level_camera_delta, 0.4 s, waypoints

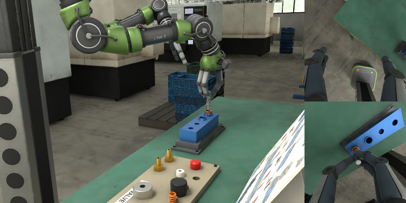R 191 261 1035, -6 100 -2, -86 -6 -51, 0, tips 0 -8 145, 12 9 147, -12 9 147. L 122 178 1345, 37 93 7, 9 4 -100, 126, tips 0 75 145, 12 -74 147, -12 -74 147. Base. Camera 397, -1 26 97, 100 3 0

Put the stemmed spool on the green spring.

R500511500t500504499i500497499m500497499 L500500500500500500500 B500500500
